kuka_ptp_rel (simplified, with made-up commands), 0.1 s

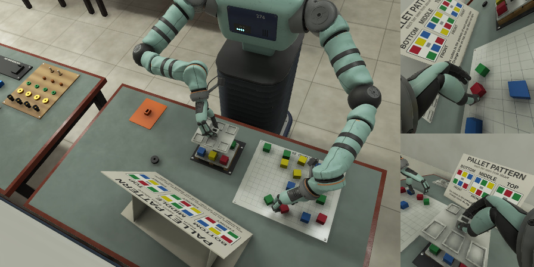R joints 66 40 -53 115 57 -80 112, 518 21 152, 5 52 -85, 99 4 9, 13, tips 13 26 103, 16 52 105, 3 51 105. L joints 60 55 -43 61 116 -69 -27, 633 316 46, -1 0 -100, -64 77 0, 38, tips 12 -14 105, 18 -65 106, 3 -65 106. Torso joints 205. Base. Camera 1024 313 1008, -46 -32 -83, -43 89 -11

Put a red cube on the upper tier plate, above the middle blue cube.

R: PTP_REL {A1 -0.81, A2 -0.20, A3 -0.28, A4 -0.19, A5 -1.11, A6 0.66, A7 -0.29}
R: GRIP(0.4)
